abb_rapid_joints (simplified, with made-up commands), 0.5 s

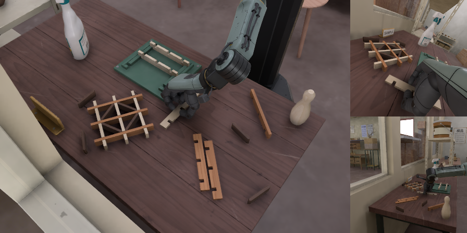R joints -12 23 60 -40 -87 118, 654 -21 2, 23 -5 -97, -13 -99 2, 8, tips 22 36 129, 24 74 131, 8 52 82, -14 50 72. Torso joints 698. Base. Camera 1151 296 777, -50 -33 -80, -52 85 -2
MoveAbsJ [-12.4,23.5,59.9,-40.1,-86.9,117.8], v10, fine, tool0;
g_MoveTo 8.3;
Set_thumb [22.2,36.0,128.6];
Set_index [23.7,74.2,130.7];
Set_middle [8.0,52.4,81.5];
Set_ring [-13.6,49.8,71.9];
Set_torso [698.3];
Set_base [0.0,0.0,0.0];

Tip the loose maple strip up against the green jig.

MoveAbsJ [-12.4,23.5,60.0,-40.1,-86.9,117.7], v10, fine, tool0;
g_MoveTo 19.5;
Set_thumb [22.1,29.0,128.8];
Set_index [22.7,83.1,130.9];
Set_middle [8.0,52.4,87.9];
Set_ring [-13.6,48.5,78.3];
Set_base [-0.1,0.0,0.0];
